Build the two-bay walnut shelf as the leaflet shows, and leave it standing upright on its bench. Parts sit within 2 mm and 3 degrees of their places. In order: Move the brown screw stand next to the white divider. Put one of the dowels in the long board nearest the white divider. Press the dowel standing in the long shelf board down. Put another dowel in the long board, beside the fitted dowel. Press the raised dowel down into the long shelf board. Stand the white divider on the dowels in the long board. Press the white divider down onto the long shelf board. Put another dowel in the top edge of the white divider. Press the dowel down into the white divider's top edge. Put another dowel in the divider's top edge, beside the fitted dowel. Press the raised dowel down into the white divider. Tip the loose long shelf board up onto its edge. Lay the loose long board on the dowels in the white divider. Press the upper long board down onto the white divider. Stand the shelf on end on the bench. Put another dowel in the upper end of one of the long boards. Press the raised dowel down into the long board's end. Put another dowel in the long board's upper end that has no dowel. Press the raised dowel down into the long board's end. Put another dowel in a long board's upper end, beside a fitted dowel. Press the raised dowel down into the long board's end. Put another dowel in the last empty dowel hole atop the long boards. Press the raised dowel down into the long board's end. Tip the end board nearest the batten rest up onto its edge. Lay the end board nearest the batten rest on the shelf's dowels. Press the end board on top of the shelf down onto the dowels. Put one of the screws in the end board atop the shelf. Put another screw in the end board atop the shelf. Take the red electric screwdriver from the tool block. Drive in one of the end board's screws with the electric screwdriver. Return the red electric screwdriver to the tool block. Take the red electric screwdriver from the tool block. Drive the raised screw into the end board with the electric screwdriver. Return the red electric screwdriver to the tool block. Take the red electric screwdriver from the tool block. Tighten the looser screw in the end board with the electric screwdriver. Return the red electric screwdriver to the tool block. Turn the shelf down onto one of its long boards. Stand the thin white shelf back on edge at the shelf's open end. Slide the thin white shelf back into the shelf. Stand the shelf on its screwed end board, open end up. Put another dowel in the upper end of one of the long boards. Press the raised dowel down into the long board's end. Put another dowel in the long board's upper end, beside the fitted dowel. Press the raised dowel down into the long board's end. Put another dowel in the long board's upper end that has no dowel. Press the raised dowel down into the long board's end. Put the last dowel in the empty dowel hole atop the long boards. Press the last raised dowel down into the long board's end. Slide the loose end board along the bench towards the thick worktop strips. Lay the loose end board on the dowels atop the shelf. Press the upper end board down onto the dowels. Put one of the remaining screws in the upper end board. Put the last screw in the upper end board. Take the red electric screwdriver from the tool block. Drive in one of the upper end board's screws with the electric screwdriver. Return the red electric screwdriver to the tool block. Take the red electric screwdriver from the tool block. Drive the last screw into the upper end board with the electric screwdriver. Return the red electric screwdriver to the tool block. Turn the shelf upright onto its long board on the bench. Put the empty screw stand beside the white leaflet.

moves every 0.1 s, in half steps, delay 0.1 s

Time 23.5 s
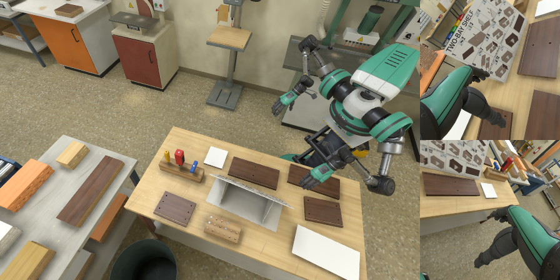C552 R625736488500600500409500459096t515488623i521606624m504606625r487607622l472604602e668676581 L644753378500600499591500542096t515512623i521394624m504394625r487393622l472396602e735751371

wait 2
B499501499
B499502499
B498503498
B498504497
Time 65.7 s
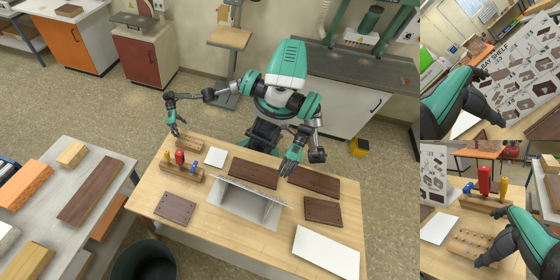C552 R465762470555581480465500406096t515488623i524606624m506607625r490540567l479538560e507758547 L604736387482594470549535580096t515512623i521394624m504394625r487393622l472396602e674768427

hold
hold
R513500494503506506500t500509502i500493502m500495501
R526502487509514511500t500515501i500487501m500490500
R539504481514520518500t500516501i500486501m500487500
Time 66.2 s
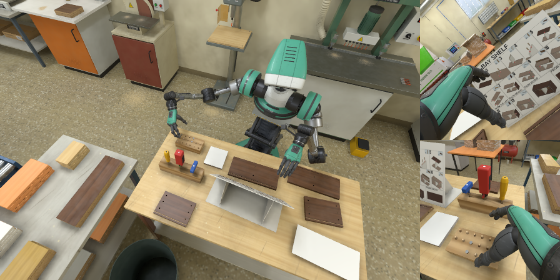C552 R468763469550584480461501408090t515495624i524599626m506602625r490540567l479538560e508760550 L604736387482594470550535580096t515512623i521394624m504394625r487393622l472396602e674768427

R547504478515524520500t500512500i500490500m500488500
R552506475515524522500t500512500i500490500m500487500
R552506475515524520500t500513500i500489500m500488500
R550506474517526520500t500512500i500490500m500488500
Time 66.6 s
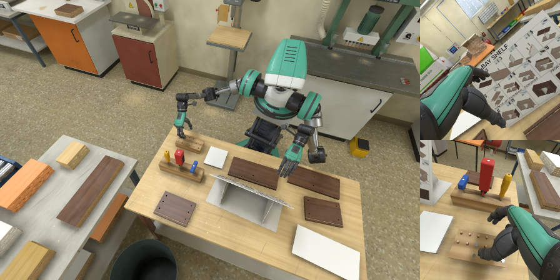C552 R477764464533593483445504417058t515512624i524584626m506585625r490540567l479538560e510763555 L604736387482594470549535580096t515512623i521394624m504394625r487393622l472396602e674768427

R550506474517526522500t500510500i500489500m500488500
R550506474517524522500t500509500i500488500m500488500
R550508474515524520500t500509500i500487500m500488500
R550508474515526520500t500509500i500488500m500488500
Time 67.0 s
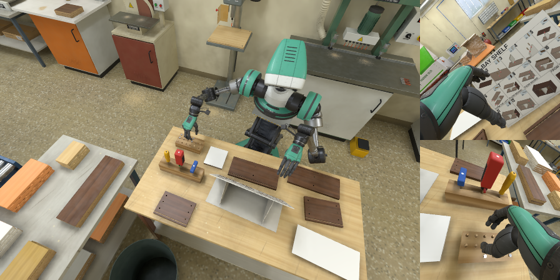C552 R487766459515598490429504429031t515524624i524570626m506570625r490540567l479538560e509762552 L604736387482594470549535580096t515512623i521394624m504394625r487393622l472396602e674768427

R548510474515524522500t500508500i500493500m500495500
R541520477513520520500t500503500i500496500m500495500
R531536482510516513500t500499500m500499500
R517548492507510507500t501507497i499495498m500495498r500500498l500501499
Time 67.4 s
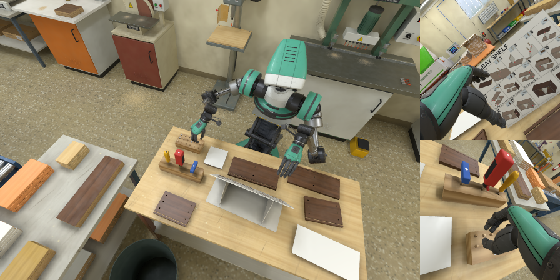C552 R495771454501600499419500442018t515530624i524562626m506563625r490540567l479538560e510763544 L604736387482594470549535580096t515512623i521394624m504394625r487393622l472396602e674768427

R506548499t500502500i500500499m500499500r500500499l500501500
R502530500t501506499i500497499m500497499l500500499
Rt501512496i499494498m500494498r500500498l500500498
R500500500t502522491i498489496m499489495r500500497l501500497
